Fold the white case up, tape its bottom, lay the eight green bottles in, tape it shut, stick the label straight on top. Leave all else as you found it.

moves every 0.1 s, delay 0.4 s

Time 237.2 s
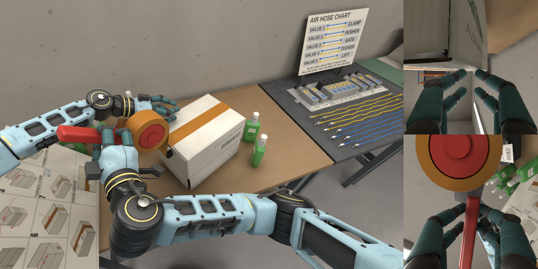C548 R451576322448513584457581461016t520487631i519519631m481515630r481483631e550599288 L479602376583541538459500591014t518515632i519485631m481485631r481515631e398567288 E500549

R500505499
R488508489501500499500
R478509480499500501500
R482484483495500506500 Li500498501
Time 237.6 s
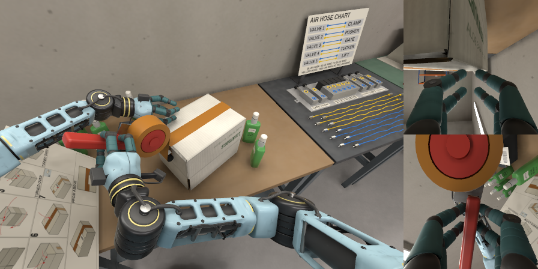C548 R451581322448513584457581461016t520487630i519519631m481515630r481483631e551600287 L479602376583541538459500591014t519515631i519485631m481485631r481515631e398567288 E500549

R495456494491500510500i499467482m499470483r499533481 Lt501498500
R505453502492500509500
R506472503
Rt499519491i499466481
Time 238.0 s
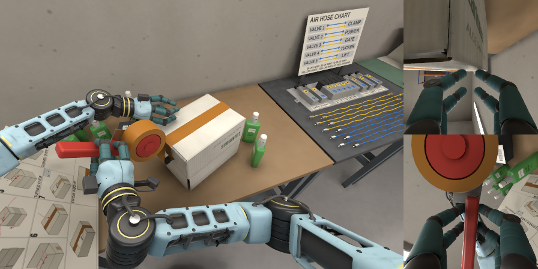C548 R446582318448514584454579459016t520486631i519518631m481515630r481483631e545601284 L478602375583541537459500591014t519515631i519485631m481485631r481515631e398567288 E500549

hold
R501499500502500499500
R502494501501500500500 L501505499
R508470507496500505500e495491508 L498497499
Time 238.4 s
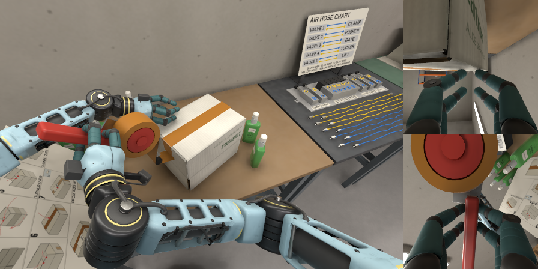C548 R447571318446516583448571453016t520486631i519518630m481515630r481484631e542599285 L478602375583541538459500591014t519515631i519485631m481485631r481515631e398567288 E500549

R514442513491500510500e489478518 L493486500
R517423515488500513500e488461531 L482468502
R517422511489500513500e491449537 L476454502t500501500i500500499
R512444504e496459528 L480462500t499501500i500501499
R507470499498500504500e500477515 L491479498t499501500
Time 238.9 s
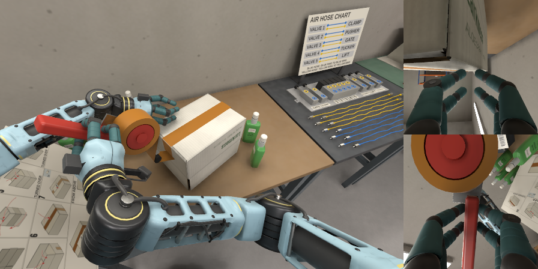C548 R449562320446517582445566450016t520486631i519518630m481515630r481484631e540596286 L477601375583542537459500591014t519514631i519484632m481485631r481515631e397566287 E500549

Re501493505
hold
hold
L501499499
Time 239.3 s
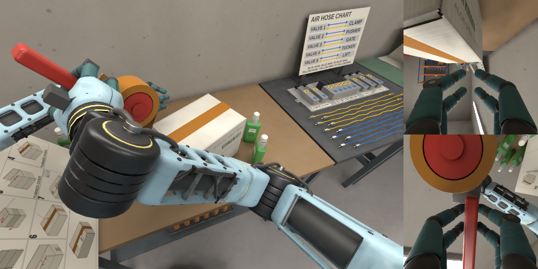C548 R453543323443519580438554443016t519486631i519517630m481515630r481484631e538584295 L471589376583542537459500591014t519514631i519484631m481485631r481515631e394561285 E500549

hold
R502499498
R503499498 L501498498
Ri500467482r500533480
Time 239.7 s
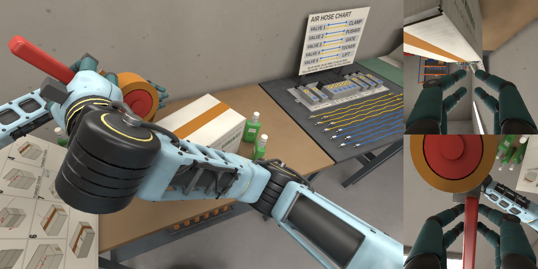C548 R453542323443519580437553443016t519486631i519517630m481515630r481484631e538582296 L471589376583542537459500591014t518515631i519484631m481485631r481515631e394560285 E500549

R503499499
hold
hold
hold
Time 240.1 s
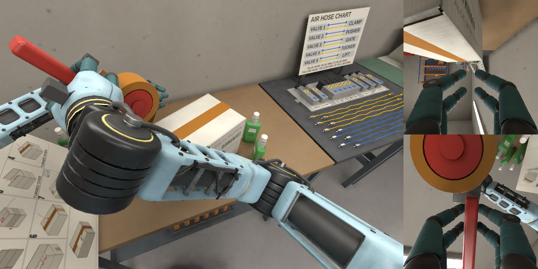C548 R453542323443519580437554443016t519486631i519517630m481515630r481484631e538582296 L471588376583542537459500591014t518515631i519484631m481485631r481515631e394560285 E500549

R501499498500500500500 B502498497
B506491490
B513481479
B520470468
B526461458
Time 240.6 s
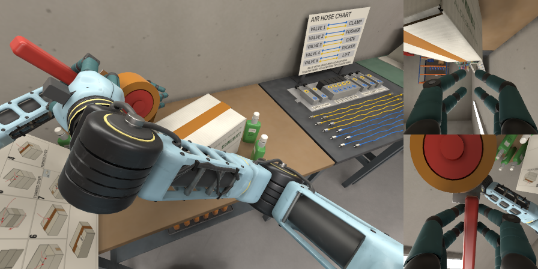C548 R453542323443519580437553443016t519486631i519517630m481515630r481484631e539583296 L471588376583542537459500591014t518515631i519484631m481485631r481515631e394560285 E500549

B531453450
R504499499 B534447444
B536443440
B537442438
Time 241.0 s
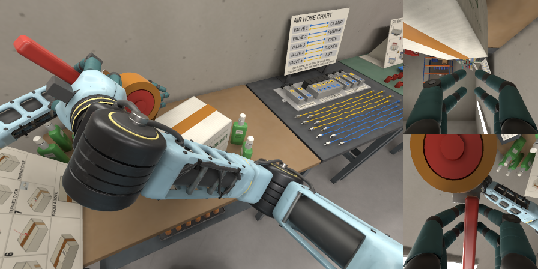C548 R454542324443519580437553443016t519486631i519517630m481515630r481484631e541583297 L472588376583542537459500591014t518515631i519484631m481485631r481515631e396560287 E500549

B537443439
B535446442
B531451447
B527458454
